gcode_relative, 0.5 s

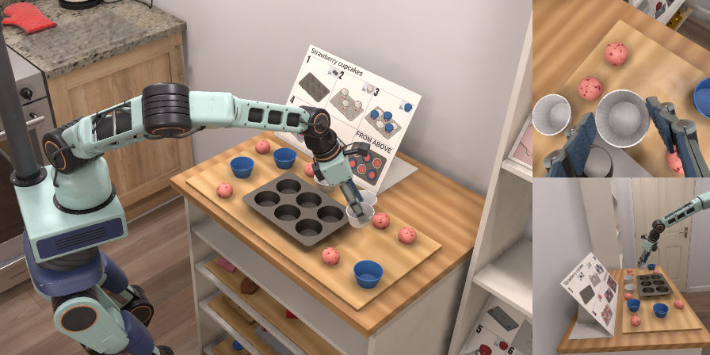R 631 -289 126, 42 -17 -89, -36 -93 1, 66. Camera -115 -1353 1180, 34 72 -60, 90 -43 -1

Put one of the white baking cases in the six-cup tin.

G91 G1 X-29.0 Y77.7 Z-9.8 A0.0 B0.0 C0.0 S61.3
